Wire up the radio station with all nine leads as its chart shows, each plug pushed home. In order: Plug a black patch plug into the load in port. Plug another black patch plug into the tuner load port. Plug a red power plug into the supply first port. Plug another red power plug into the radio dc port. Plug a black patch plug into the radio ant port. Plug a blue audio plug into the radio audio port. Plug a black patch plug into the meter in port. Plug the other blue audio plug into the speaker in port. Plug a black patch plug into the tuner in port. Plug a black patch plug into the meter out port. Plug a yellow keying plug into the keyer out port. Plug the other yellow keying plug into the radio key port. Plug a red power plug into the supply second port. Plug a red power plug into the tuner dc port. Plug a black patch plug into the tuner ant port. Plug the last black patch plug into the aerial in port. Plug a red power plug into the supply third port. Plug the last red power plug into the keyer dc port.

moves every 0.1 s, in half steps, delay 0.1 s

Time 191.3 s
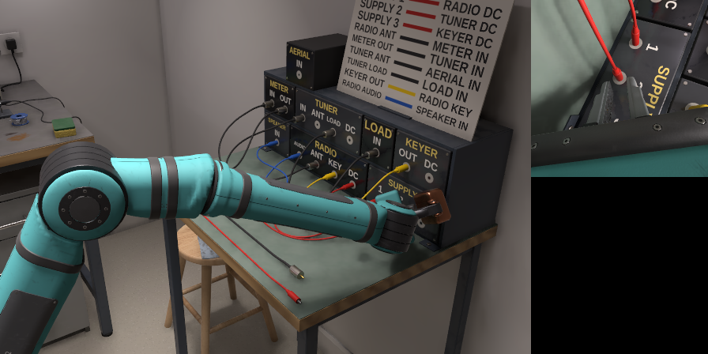C527 R574661522529538588469417546020

R517398408499496494500
R502382433498490492500
R473372476497482486500
R446374513497474480500
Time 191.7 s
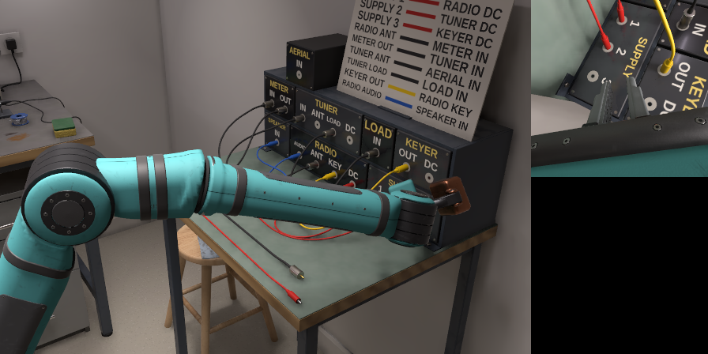C527 R576646509527538588465418546020

R421392545496468476500
R406420560494462471500
R399450568493460470500
R393474569494458468500
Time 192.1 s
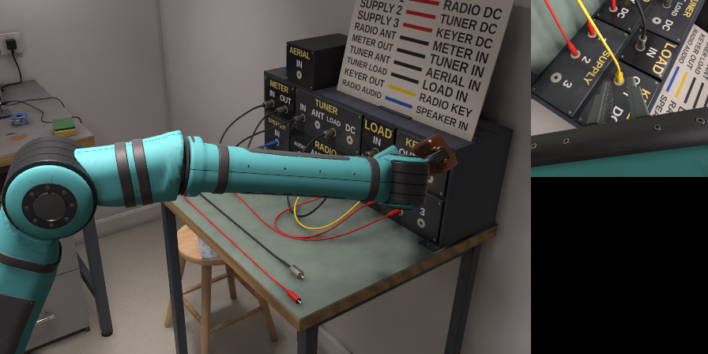C527 R565630515517538591448425541020

R391494571495456469500
R390504570495456470500
R390508571495456469500
R392510569494458470500
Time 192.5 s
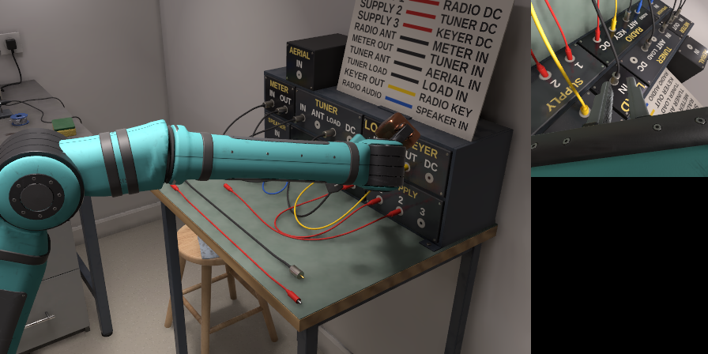C527 R549629526502539592428436529020

R393512569493456469500
R393514567493458469500
R391514569495456468500
R392514567495458468500
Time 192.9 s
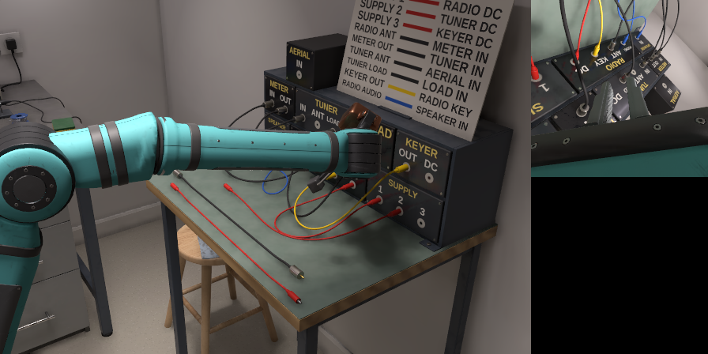C527 R533631536489543590414451513020

R393514567494456470500
R394516567492456470500
R394516565494456470500
R393516565493458470500
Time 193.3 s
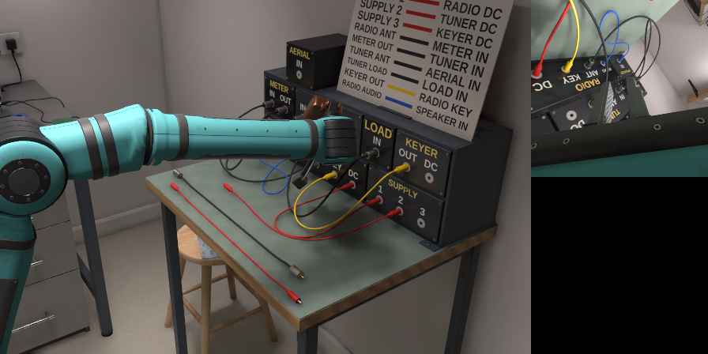C527 R517634547476549584406466493020

R393516566493458469500
R395516565495458469500
R395516564494456468500
R396514564494458469500
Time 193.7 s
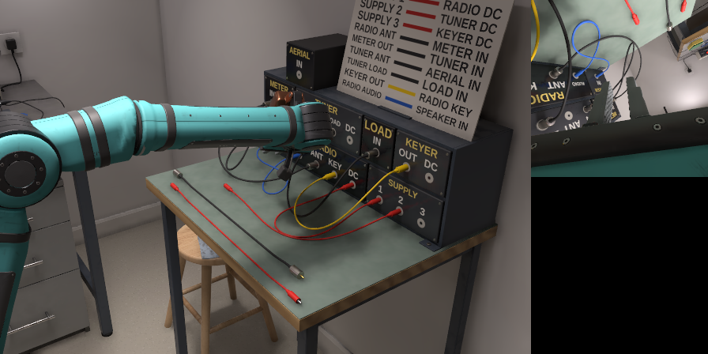C527 R501637557467556576406481473020

R398514564493458470500
R404514560494460472500
R416512551495466476500
R435510539497472480500
